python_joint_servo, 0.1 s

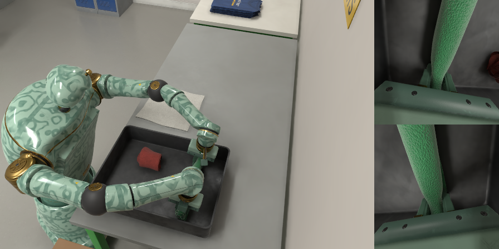R joints 125 14 -113 56 -98 109 -87, 662 -140 28, -15 -1 -99, 99 -2 -15, 23. L joints 123 4 -112 44 -97 112 -90, 669 80 31, -16 -1 -99, -99 1 16, 22. Torso joints 121. Base. Camera 821 -669 1063, -18 67 -72, 96 27 1
right.servo_j([2.190, 0.246, -1.971, 0.980, -1.704, 1.905, -1.514])
right.gripper.move(0.023)
left.servo_j([2.155, 0.064, -1.955, 0.776, -1.689, 1.950, -1.574])
left.gripper.move(0.022)
torso.move(0.121)
base.move(0.000, 0.000, 0.000)

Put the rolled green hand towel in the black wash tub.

right.servo_j([2.173, 0.224, -1.984, 0.927, -1.695, 1.936, -1.561])
right.gripper.move(0.018)
left.servo_j([2.140, 0.037, -1.974, 0.714, -1.684, 1.989, -1.628])
left.gripper.move(0.019)
